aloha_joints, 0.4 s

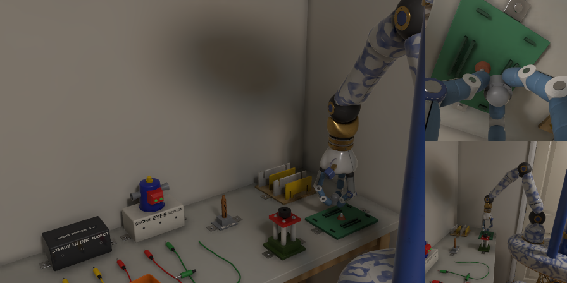R joints -11 18 -2 123 2 38 -16, 431 66 61, 2 2 -100, 91 41 3, 20, tips 0 -15 145, 17 6 145, -17 11 146. Torso joints 472. Camera -577 492 639, 93 -11 -36, -13 -99 -4
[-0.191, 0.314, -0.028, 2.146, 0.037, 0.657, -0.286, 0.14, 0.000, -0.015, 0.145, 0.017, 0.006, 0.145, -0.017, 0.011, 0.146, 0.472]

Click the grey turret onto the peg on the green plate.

[-0.168, 0.353, -0.038, 2.151, 0.029, 0.642, -0.313, 0.03, 0.000, -0.002, 0.138, -0.002, 0.003, 0.137, 0.001, -0.001, 0.135, 0.472]
